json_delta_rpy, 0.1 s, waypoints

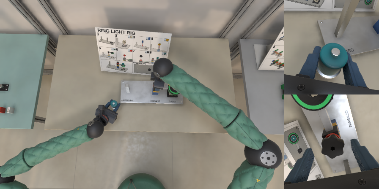R 892 -51 192, 1 1 -100, -99 12 -1, 68. L 789 189 95, 75 -34 -57, -41 -91 0, 39. Base. Camera 587 29 1106, 25 0 -97, 4 -100 1

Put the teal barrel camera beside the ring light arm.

{"right": {"position": {"x": 3.2, "y": -23.1, "z": 36.7}, "rotation": {"roll": 1.0, "pitch": -5.3, "yaw": 0.0}}, "left": {"position": {"x": 14.1, "y": -43.3, "z": 31.1}, "rotation": {"roll": -0.2, "pitch": -0.2, "yaw": 0.0}, "grip": 0.00}, "base": {"forward": -0.1, "left": 0.1, "turn_left": 0.1}}
